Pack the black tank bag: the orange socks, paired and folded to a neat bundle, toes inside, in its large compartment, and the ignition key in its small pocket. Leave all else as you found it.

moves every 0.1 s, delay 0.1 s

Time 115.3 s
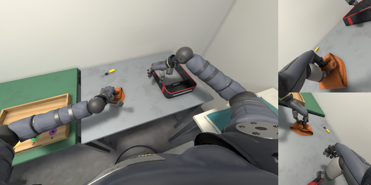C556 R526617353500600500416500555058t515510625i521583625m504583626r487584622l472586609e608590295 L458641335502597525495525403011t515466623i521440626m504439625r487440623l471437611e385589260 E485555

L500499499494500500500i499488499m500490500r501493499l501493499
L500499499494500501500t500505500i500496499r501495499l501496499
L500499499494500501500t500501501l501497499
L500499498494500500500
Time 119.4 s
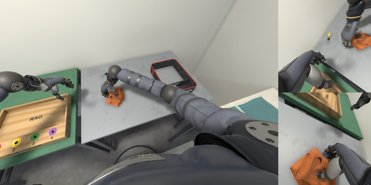C556 R453647342520598499402520505052t514513625i521579625m504579626r487580622l473582609e539599311 L400614325500600498480498402070t515495625i521411625m504411625r488411621l472409609e363559229 E485555

R504501500500500497500t501504500i500495500m500495500r500495500l500496500
R504501500500500497500t501504500i500495500m500495500r500495500l500496500
R504501500500501496500t500504500i500495500m500494500r500495500l500496500
R503501500500501495500t500505500i500495500m500494500r500495500l500496500
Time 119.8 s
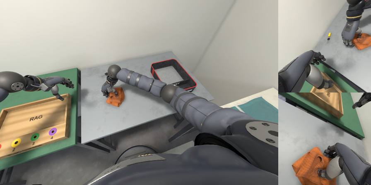C556 R454647341524597499403524505041t515517625i521573625m504573626r487574622l472577609e538598312 L400614325500600498480498402070t515495625i521411625m504411625r488411621l472409609e363559229 E485555

R503501500499500495500t500505499i500496500m500494499r500495500l500496500
R503501500499500494500t500506499i500496500m500494499r500495500l500496500
R503501499500500493500t500505500i500496500m500495500r500495500l500495500
R503501500500500494500t500504500i500496500m500496500r500495500l500495500
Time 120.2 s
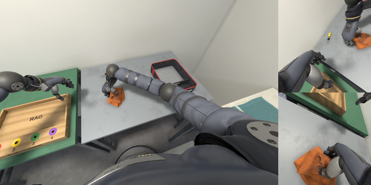C556 R456647341532595498405532505029t515523624i521568625m504566625r487568622l472572609e535596313 L400614325500600498480498402070t515495625i521411625m504411625r488411621l472409609e363559229 E485555

R503501500500500494500t500504500i500496500m500496500r500495500l500495500
R502501500500500495500t500505500i500496500m500495500r500494500l500495500
R501501500500500497500t500505500i500496500m500495500r500494500l500494500
Rt500505500i500496500m500495500r500494500l500494500
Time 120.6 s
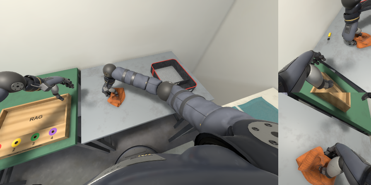C556 R457647341540592498408540505020t515526625i521562625m504561625r487561622l472566609e532595313 L400614325500600498480498402070t515495625i521411625m504411625r488411621l472409609e363559229 E485555

Rt500506500i500496500m500495500r500494500l500494500
Rt500507500i500496500m500495500r500494500l500494500
Rt500508499i500496500m500494499r500494499l500494500
R500498500t500504499i500495500m500494499r500494499l501494500
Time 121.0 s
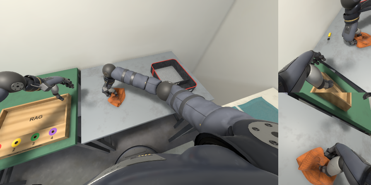C556 R457647341540592498408540505013t515529626i521559625m504556626r487554622l472558610e532595313 L400614325500600498480498402070t515495625i521411625m504411625r488411621l472409609e363559229 E485555

R500495500i500494500m500494500r500494500l501494500
R501488500i500494500m500494500l500494500
R501481500i500493499m500493499
R500472500i500492498
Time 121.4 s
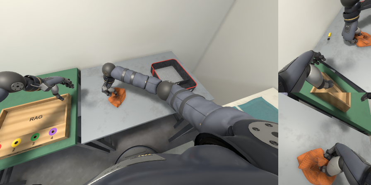C556 R457644341540592498408540505010t515528625i522554626m503552627r487548622l472551610e533593314 L400614325500600498480498402070t515495625i521411625m504411625r488411621l472409609e363559229 E485555

R500466500t501510498i499496498m501496498
R500460499t501518496i499494498m501495497
R500457500t502524493i498491496m501494496e498480510
R500458500t502525492i499489496m501493496e497478510
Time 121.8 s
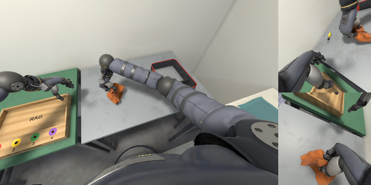C556 R457628341540592498408540505008t515528625i521552626m504550627r487547622l472549610e533587317 L400614325500600498480498402070t515495625i521411625m504411625r488410621l472409609e363559229 E485555

R500462500m501492496
R500472499
R500482499
R500491500
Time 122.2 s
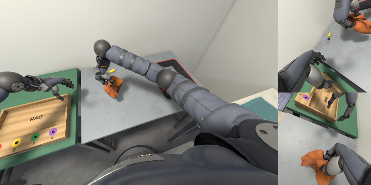C556 R457615341540592498408540505007t514529625i522552626m504551626r487547622l472549610e532581320 L400615325500600498480498402070t515495625i521411625m504411625r488411621l472409609e363559229 E485555

Ri498489496
hold
R500500500500500499500
Rm501491496
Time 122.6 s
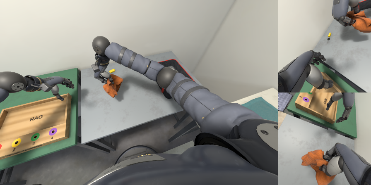C556 R457613341540592498408540505007t514529625i521552626m503551626r487547622l472549610e532581320 L400615325500600498480498402070t515495625i521411625m504411625r488411621l472409609e363559229 E485555

Rt502524492
Ri499488495
hold
hold
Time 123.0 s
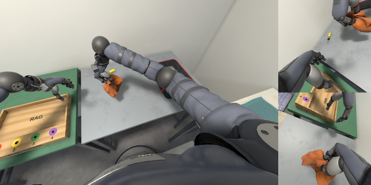C556 R457613341540591498409541505007t514529625i521551626m503550627r487547622l472549610e531581320 L400615325500600498480498402070t515495625i521411625m504411625r488411621l472409609e363559229 E485555

hold
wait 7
R507500502500502500500
R516500506500505500500
R528500512500509500500e529497508
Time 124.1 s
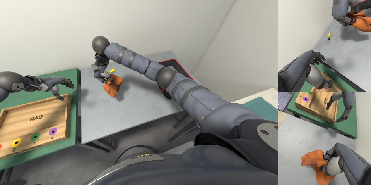C556 R459613342540591498409541507007t514529625i522551626m503550627r487547622l472549610e535581320 L400615325500600498480498402070t515495625i521411625m504411625r488411621l472409609e363559229 E485555

R538499516500513500500e539496509
R547498520500517501500e544500506
R552499521499518501500
R554499522499519500500
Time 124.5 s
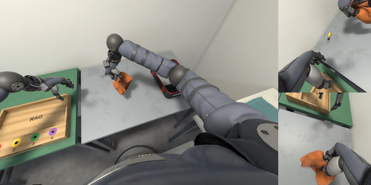C556 R476613349538592490412539526007t514529625i522551626m503551627r487548622l472549610e553581323 L400614325500600498480498402070t515495625i521411625m504411625r488411621l472409609e363559229 E485555

R554499522500519499500
R554499523500519499500
R554499522500518500500
R554499522500518500500
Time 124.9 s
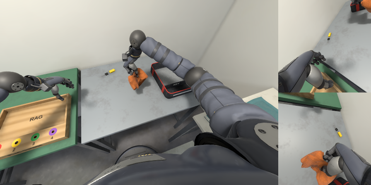C556 R499612358534592479423540549007t513529625i522551626m503551627r487548622l472549610e571582321 L400615325500600498480498402070t515495625i521411625m504411625r488410621l472409609e363559229 E485555

R554499522500519500500
R554499522500519500500
R554499522500519500500
R554499522500519499500
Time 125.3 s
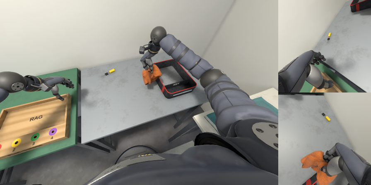C556 R522612367526592470439539569007t512529625i522551626m503551627r487548622l472549610e585581316 L400615325500600498480498402070t515495625i521411625m504411625r488411621l472409609e363559229 E485555

R554499522500518499500
R554500522500517500500
R552500521501517500500e521492491
R546502518501514500500t505524493e517492493
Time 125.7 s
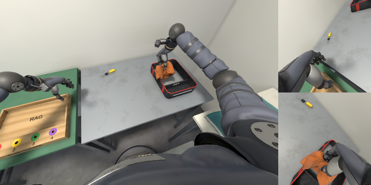C556 R542612375518592465457539581007t512529625i522551626m503551627r487548622l472549610e592579313 L400615325500600498480498402070t515495625i521411625m504411625r488411621l472409609e363559229 E485555

R538504515500509500500e511494495
R526505511500505499500
R516504507
R507502503
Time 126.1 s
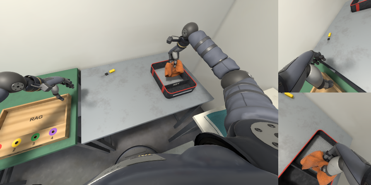C556 R559614382513592463470539587006t511529625i522551626m503551627r487548622l472549610e598577311 L400615325500600498480498402070t515495625i521411625m504411625r488411621l472409609e363559229 E485555

R502501500500500500500
hold
hold
hold
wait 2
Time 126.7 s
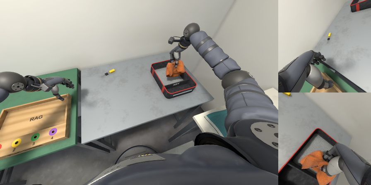C556 R561614382513592463470539587006t511529625i522551626m503551627r487548622l472549610e598577311 L400615325500600498480498402070t515495625i521411625m504411625r488410621l472409609e363559229 E485555

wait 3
R500504500
R500511500
R499521499
R499528499
R499533500
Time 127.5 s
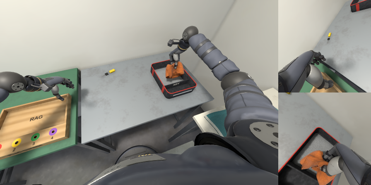C556 R561619382513592463470539587006t511529625i522551626m503551627r487548622l472549610e598578310 L400615325500600498480498402070t515495625i521411625m504411625r488411621l472409609e363559229 E485555

R499534503
R499532506
R499529509
R499525513
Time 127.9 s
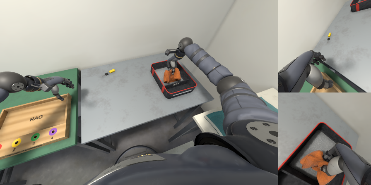C556 R560635384513592463470540587006t511529625i522551626m503551627r487548622l472549610e594585310 L400615325500600498480498402070t515495625i521411625m504411625r488411621l472409609e363559229 E485555

R499521516
R499517515
R499515513502500500500i498490496
R499510509t505516496i499498499m501499498r500507500l499506501
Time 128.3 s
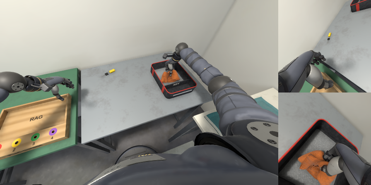C556 R560644390513592463470539587007t511529625i522551626m503551627r487548622l472549610e587586313 L400615325500600498480498402070t515495625i521411625m504411625r488411621l472409609e363559229 E485555

R499505506503500501500t504500499i500513501m501511500r499518501l498516501
R500502504503501501500t504489500i500523500m501520500r499525500l499524500
R500501502503501501500t503486499i500522499m500522498r501517500l501522499
R500500502504500501500t502486499i500515498r502508499
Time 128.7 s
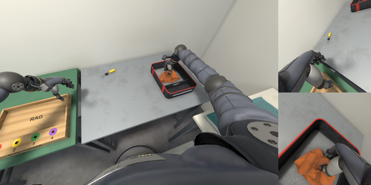C556 R559646393511593466470536589027t515525625i521567626m504566627r486568623l470569611e586587313 L400615325500600498480498402070t515495625i521411625m504411625r488410621l472409609e363559229 E485555

R500501501504500501500t501491499i500509499r501506499l502507499
R499501501503500501500t500497500i500506500m500504499
R499501502503500501500t499501500i500505500
R499500502503500501500t499503501i500505501
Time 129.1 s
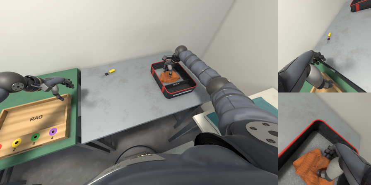C556 R559646394510595471470531590047t516514624i521576625m504577625r488576622l473579609e588588312 L400615325500600498480498402070t515495625i521411625m504411625r488411621l472409609e363559229 E485555

R500500501503500501500t500503500m500499500
R500500501503500501500t500502500m500498501
R500500502503500501500
R500501502503501501500t500501500i499501500
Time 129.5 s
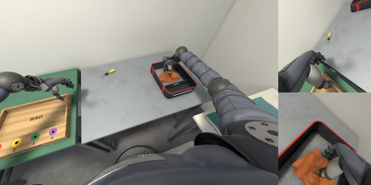C556 R559645395509597476469526592046t515517624i521579625m504577625r487577622l473579609e590588310 L400615325500600498480498402070t515495625i521411625m504411625r488411621l472409609e363559229 E485555

R499501502503501501500
R499500501502500501500i500499500
Rt500502500i500499500
Ri501498500
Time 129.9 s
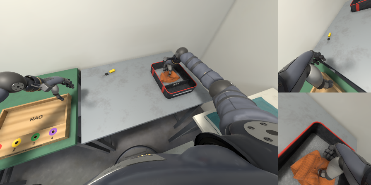C556 R558646395507597479469522593046t515516624i521579625m504576626r487577622l473579609e591589309 L400615325500600498480498402070t515495625i521411625m504411625r488411621l472409609e363559229 E485555

Ri500498500
hold
Ri500499500
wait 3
R500496502m500501500r500501500
R499490503t500501500
R498480504
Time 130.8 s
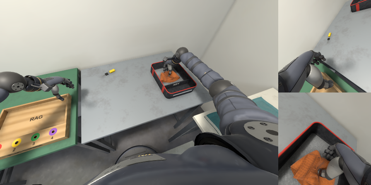C556 R558644396507597479469522593044t515517624i521576625m504577626r487577622l473579609e591588310 L400615325500600498480498402070t515495625i521411625m504411625r488411621l472409609e363559229 E485555

R498471505t500499500
R499464504
R500464502e506484505
R500471501
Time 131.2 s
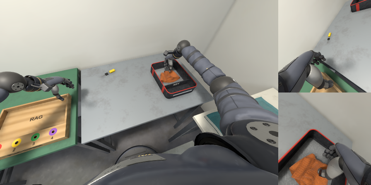C556 R557632397507598479469522593045t515517624i521576625m504577626r487577622l473579609e592583312 L400615325500600498480498402070t515495625i521411625m504411625r488411621l472409609e363559229 E485555

R500480500
R500490500
hold
hold
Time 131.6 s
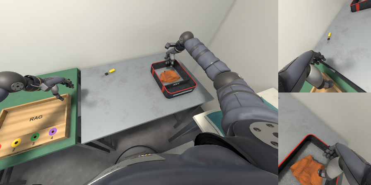C556 R558624398507598479469522593045t515517624i521576625m504577626r487577622l473579609e593580313 L400614325500600498480498402070t515495625i521411625m504411625r488410621l472409609e363559229 E485555

hold
B500500503
B500500514
B500500531
R497500500 L498500499 B500500547
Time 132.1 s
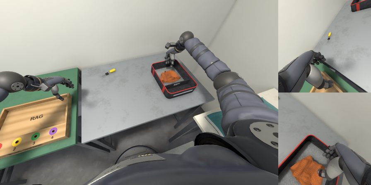C556 R558624398507597479469522593045t515517624i521576625m504577626r487577622l473579609e592580313 L400614325500600498480498402070t515495625i521411625m504411625r488410621l472409609e363559229 E485555

R496499500 L497501498 B500500559
B500500566
B500500570
R500500500 B500500570
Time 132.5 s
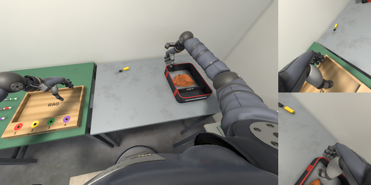C556 R557624398507597479469522592045t515517624i521576625m504577626r487577622l473579609e590580315 L399615325500600498480498402070t515495625i521411625m504411625r488410621l472409609e363559224 E485555

B500500566
B500500557
B500500545
R502500499 L501499500 B500500531
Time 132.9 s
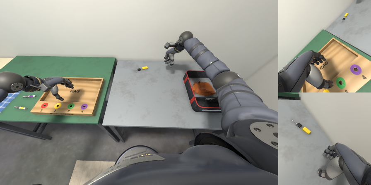C556 R557624398507597479469522592045t515517624i521576625m504577626r487577622l473579609e591580314 L400615325500600498480498402070t515495625i521411625m504411625r488410621l472409609e363559226 E485555

B500500516
R504500499 L503499501
hold
R501500500 L501500501
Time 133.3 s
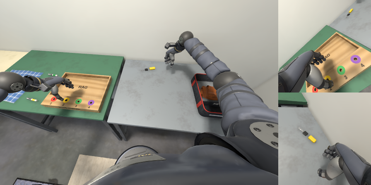C556 R558624398507597479469522593045t515517624i521576625m504577626r487577622l473579609e593580313 L400614325500600498480498402070t515495625i521411625m504411625r488410621l472409609e363559229 E485555

hold
hold
hold
hold
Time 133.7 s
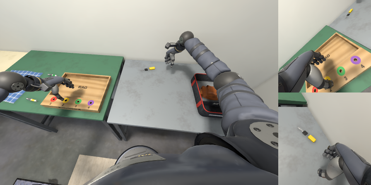C556 R558624398507597479469522592045t515517624i521576625m504577626r487577622l473579609e593580313 L400614325500600498480498402070t515495625i521411625m504411625r488410621l472409609e363559229 E485555

R494500504501501500500
R485499508503502501500
R472498515506503502500
R463499521508505502500
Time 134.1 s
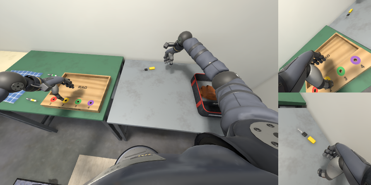C556 R553624400506598482471519594045t515517624i521576625m504577626r487577622l473579609e588581315 L400614325500600498480498402070t515495625i521411625m504411625r488410621l472409609e363559229 E485555

R459504523508506502500
R460511522508505502500
R466518519508504501500
R474521515506504501500
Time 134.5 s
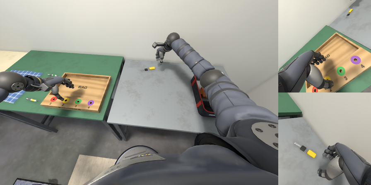C556 R538626409502600491477509597045t515517624i521576625m504577626r487577622l473579609e578582318 L400614325500600498480498402070t515495625i521411625m504411625r488410621l472409609e363559229 E485555

R483519510504503501500
R490513506503501501500
R495507502
hold
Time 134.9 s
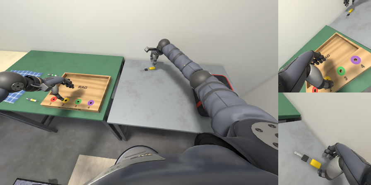C556 R530634414500600498481502598045t515517624i521576625m504577626r487578622l473579609e570585319 L400614325500600498480498402070t515495625i521411625m504411625r488410621l472409609e363559229 E485555

R500500500
hold
R500500500
R500504500
R500510499
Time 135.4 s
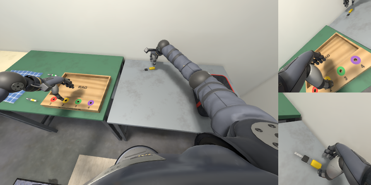C556 R529634415500600498481502598045t515517624i521576625m504577626r487578622l473579609e569585319 L400614325500600498480498402070t515495625i521411625m504411625r488410621l472409609e363559229 E485555

R501517499500499500500
R501522499500498500500
R501524499500498500500
R500522500t500504500i500496500m500495500r500496500l500496500
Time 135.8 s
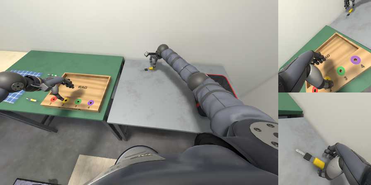C556 R529643414500600498479502598045t515517624i521576625m504577626r487578622l473579609e567588318 L400614325500600498480498402070t515495625i521411625m504411625r488410621l472409609e363559229 E485555

R500516500t500512500i500488500m500487500r500488500l500488500
R500510500t500512500i500488500r500488500
R501505500t500511500i500489500m500489500r500488500l500489500
Rt500504500r500495500l500495500
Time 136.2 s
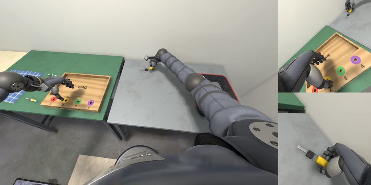C556 R529648414500600498478502598023t515527625i521565626m504565626r487565622l472567609e565589318 L400614325500600498480498402070t515495625i521411625m504411625r488410621l472409609e363559229 E485555

R500502499500499500500t500503499i500498499m500499499r500495500l500495500
Rt501511496i500496498m500499498r500498499
Rt501518494i500493497m500497498r500498499
Rr500498499
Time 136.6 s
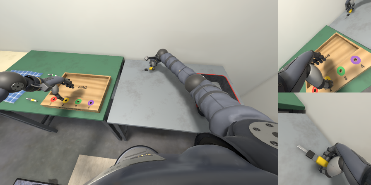C556 R529648414500600499477501597022t515527624i521564625m504564625r487562622l472562609e565589318 L400614325500600498480498402070t515495625i521411625m504411625r488410621l472409609e363559229 E485555

Rt501517495i499491497m500495498l500499500
hold
R500500500
R501497500m501495499
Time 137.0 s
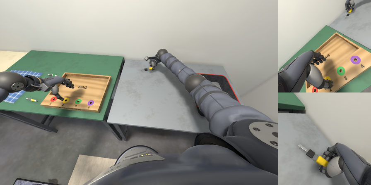C556 R529648414500600499477501597021t516528624i521565625m503564625r487562622l472561609e566589318 L400614325500600498480498402070t515495625i521411625m504411625r488410621l472409609e363559229 E485555

R501490500
R501482500
R500473500
R500466500t499516495
